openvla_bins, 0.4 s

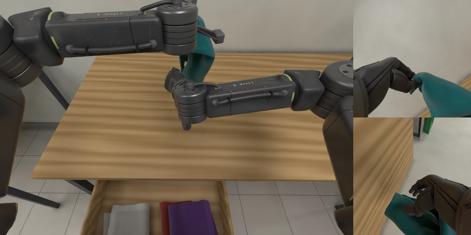R 21 -109 534, 43 -28 86, -86 -41 29, 33, tips 13 16 105, 17 62 105, 3 62 105, -10 63 102, -23 65 92. L 34 -268 440, 7 -12 99, -7 99 13, 2, tips 14 -31 105, 19 -48 107, 3 -44 106, -11 -38 102, -23 -40 92. Base. Head 0 52. Camera 1320, 0 -61 -79

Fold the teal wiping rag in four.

119 121 132 134 133 124 107 128 128 128 128 128 128 128 128 128 128 128 128 128 128 128 131 127 129 127 127 127 0 128 128 128 128 128 128 128 128 128 128 128 128 128 128 128 128 128 128 128 128
